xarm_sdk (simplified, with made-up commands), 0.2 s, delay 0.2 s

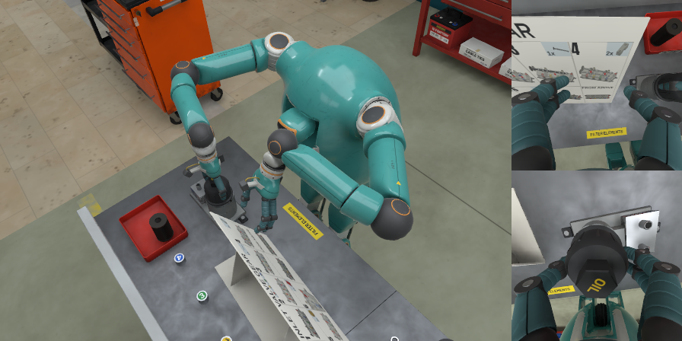R 439 -33 132, -1 0 -100, -7 -100 0, 71, tips 0 -45 145, 12 43 146, -12 43 146. L 441 203 247, 47 -4 -88, -8 -100 0, 79, tips 0 49 145, 12 -47 147, -12 -48 146. Base. Camera 716 828 1202, -29 -59 -75, -83 55 -11
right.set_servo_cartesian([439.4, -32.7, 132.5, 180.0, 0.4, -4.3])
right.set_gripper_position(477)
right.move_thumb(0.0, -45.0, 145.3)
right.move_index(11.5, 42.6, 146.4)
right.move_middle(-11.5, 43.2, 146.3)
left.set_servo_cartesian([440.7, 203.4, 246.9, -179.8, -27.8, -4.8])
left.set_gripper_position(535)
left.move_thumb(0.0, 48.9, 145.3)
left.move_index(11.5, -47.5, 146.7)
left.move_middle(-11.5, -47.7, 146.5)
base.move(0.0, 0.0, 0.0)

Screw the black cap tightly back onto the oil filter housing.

right.set_servo_cartesian([440.0, -33.6, 132.3, 179.9, 0.4, -55.9])
right.set_gripper_position(377)
right.move_thumb(0.0, -11.7, 137.5)
right.move_index(11.5, 16.7, 141.8)
right.move_middle(-11.5, 17.2, 141.7)
left.set_servo_cartesian([440.9, 203.1, 247.0, -179.8, -27.8, -4.8])
left.set_gripper_position(542)
left.move_thumb(0.0, 49.2, 145.3)
left.move_index(11.5, -47.7, 146.6)
left.move_middle(-11.5, -48.1, 146.5)
base.move(-0.1, 0.1, 0.0)
